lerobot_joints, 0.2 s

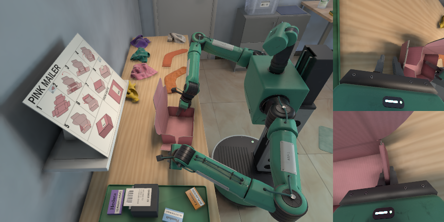R joints 105 15 -110 108 -105 68 -80, 562 28 832, 38 6 -92, -4 -100 -8, 8. L joints 86 80 -86 108 105 -58 28, 576 394 879, 37 -45 -81, -2 -88 48, 24. Torso joints 490. Base. Camera 491 931 1734, 11 -71 -70, -99 -11 -5
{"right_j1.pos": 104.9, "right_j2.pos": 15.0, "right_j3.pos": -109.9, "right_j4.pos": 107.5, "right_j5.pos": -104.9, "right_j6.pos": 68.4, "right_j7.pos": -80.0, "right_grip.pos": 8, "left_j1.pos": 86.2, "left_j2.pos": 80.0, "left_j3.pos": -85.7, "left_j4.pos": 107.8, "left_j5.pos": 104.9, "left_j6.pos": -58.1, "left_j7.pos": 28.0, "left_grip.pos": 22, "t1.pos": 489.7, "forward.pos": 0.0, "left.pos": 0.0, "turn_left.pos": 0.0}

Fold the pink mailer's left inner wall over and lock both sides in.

{"right_j1.pos": 105.0, "right_j2.pos": 12.7, "right_j3.pos": -110.3, "right_j4.pos": 105.1, "right_j5.pos": -101.9, "right_j6.pos": 70.9, "right_j7.pos": -82.7, "right_grip.pos": 0, "left_j1.pos": 86.4, "left_j2.pos": 78.8, "left_j3.pos": -85.2, "left_j4.pos": 109.8, "left_j5.pos": 102.7, "left_j6.pos": -57.9, "left_j7.pos": 31.8, "left_grip.pos": 30, "t1.pos": 489.4, "forward.pos": 0.0, "left.pos": -0.1, "turn_left.pos": 0.0}
